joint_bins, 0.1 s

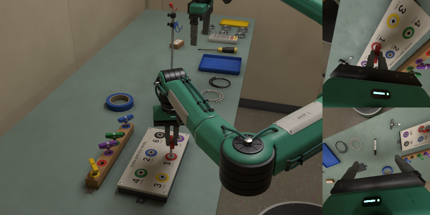R joints 112 12 -90 82 -70 98 -109, 578 25 326, 0 0 -100, 0 100 0, 110. L joints 83 62 -84 109 86 -90 -14, 544 339 97, 0 0 -100, 87 49 0, 12. Torso joints 593. Camera 207 1140 760, 36 -77 -53, -91 -42 0

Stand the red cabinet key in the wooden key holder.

128 128 128 128 128 128 128 255 130 127 129 127 130 124 129 1 128
